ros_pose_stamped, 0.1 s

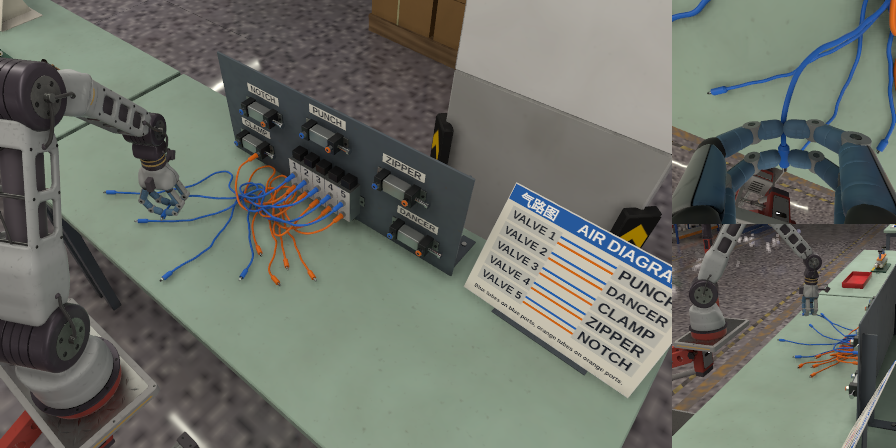R 691 223 109, -7 -3 -100, 51 -86 -1, 0, tips 18 -7 131, 18 7 129, -18 11 131, -18 -12 132. Base. Camera 278 -740 1089, 50 45 -74, 65 -76 -2
pose: {position: {x: 0.6913, y: 0.2232, z: 0.1089}, orientation: {x: 0.964, y: 0.263, z: -0.041, w: 0.007}}
gripper: {position: 0.0000}
thumb: {thumb_x: 0.0183, thumb_y: -0.0075, thumb_z: 0.1306}
index: {index_x: 0.0184, index_y: 0.0074, index_z: 0.1295}
middle: {middle_x: -0.0184, middle_y: 0.0113, middle_z: 0.1313}
ring: {ring_x: -0.0184, ring_y: -0.0117, ring_z: 0.1319}
base: {forward: 0.0000, left: 0.0000, turn_left: 0.000}

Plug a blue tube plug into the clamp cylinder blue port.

pose: {position: {x: 0.7246, y: 0.2403, z: 0.1230}, orientation: {x: 0.880, y: 0.474, z: -0.034, w: 0.014}}
thumb: {thumb_x: 0.0183, thumb_y: 0.0066, thumb_z: 0.1196}
index: {index_x: 0.0184, index_y: -0.0140, index_z: 0.1139}
middle: {middle_x: -0.0184, middle_y: -0.0144, middle_z: 0.1130}
ring: {ring_x: -0.0184, ring_y: 0.0154, ring_z: 0.1118}
